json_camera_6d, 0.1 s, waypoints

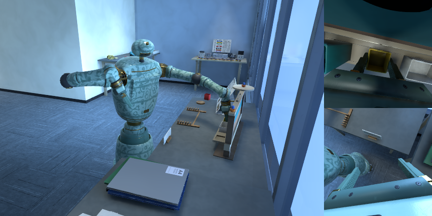R -202 -38 1336, 44 79 42, 26 34 -90, 110. L 493 87 1636, 21 92 32, -43 38 -82, 53. Base. Camera 744, 2 -94 -35
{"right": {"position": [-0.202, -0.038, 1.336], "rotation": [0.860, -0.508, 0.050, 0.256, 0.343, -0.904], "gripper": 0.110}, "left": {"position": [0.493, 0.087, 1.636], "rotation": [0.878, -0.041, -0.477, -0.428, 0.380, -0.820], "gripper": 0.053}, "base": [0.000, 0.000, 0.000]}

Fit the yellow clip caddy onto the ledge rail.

{"right": {"position": [-0.201, -0.037, 1.336], "rotation": [0.860, -0.509, 0.046, 0.254, 0.346, -0.903], "gripper": 0.110}, "left": {"position": [0.492, 0.095, 1.641], "rotation": [0.872, -0.115, -0.475, -0.422, 0.315, -0.850], "gripper": 0.043}, "base": [0.000, 0.000, 0.000]}
